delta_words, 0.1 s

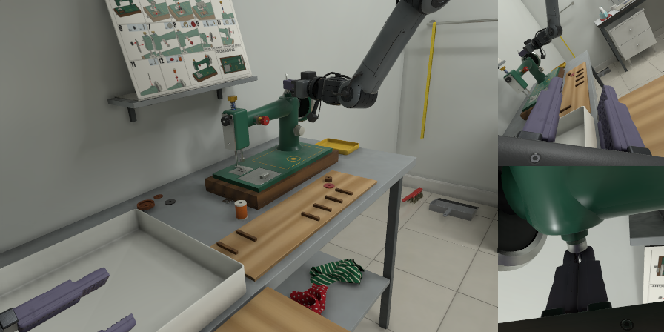R 115 179 1158, -54 0 84, -84 0 -54, 5. L -146 223 249, 68 0 73, 53 69 -49, 38. Base. Camera 449, -3 36 93, 100 7 0

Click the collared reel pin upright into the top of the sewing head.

R right 1 down 17 near 1 tipnear 1 close 5 L near 1 B500500500
